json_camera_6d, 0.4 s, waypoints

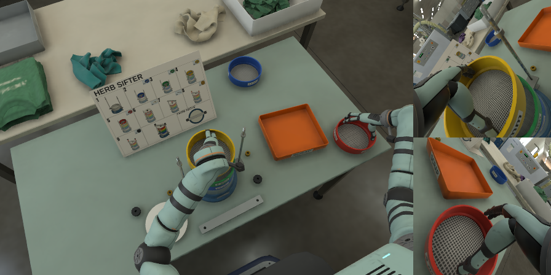R 587 -29 1119, 1 50 87, -72 -60 35, 81, tips 13 -18 99, 18 97 100, 4 98 101. L 20 57 915, 3 47 88, 10 88 -47, 81, tips 2 19 96, 16 -109 90, 3 -108 93. Base. Camera 1062, -3 -46 -89
{"right": {"position": [0.587, -0.029, 1.119], "rotation": [-0.697, 0.623, -0.356, -0.717, -0.601, 0.353], "gripper": 0.081, "thumb": [0.013, -0.018, 0.099], "index": [0.018, 0.097, 0.100], "middle": [0.004, 0.098, 0.101]}, "left": {"position": [0.020, 0.057, 0.915], "rotation": [0.995, -0.098, 0.019, 0.096, 0.878, -0.469], "gripper": 0.081, "thumb": [0.002, 0.019, 0.096], "index": [0.016, -0.109, 0.090], "middle": [0.003, -0.108, 0.093]}, "base": [0.000, 0.000, 0.000]}

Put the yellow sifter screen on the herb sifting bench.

{"right": {"position": [0.587, -0.029, 1.119], "rotation": [-0.696, 0.622, -0.358, -0.718, -0.601, 0.352], "gripper": 0.081, "thumb": [0.013, -0.018, 0.099], "index": [0.018, 0.097, 0.100], "middle": [0.004, 0.097, 0.101]}, "left": {"position": [0.019, 0.054, 0.909], "rotation": [0.995, -0.098, 0.020, 0.096, 0.878, -0.469], "gripper": 0.081, "thumb": [0.013, 0.051, 0.061], "index": [0.021, -0.118, 0.082], "middle": [0.000, -0.133, 0.068]}, "base": [0.000, 0.000, 0.000]}
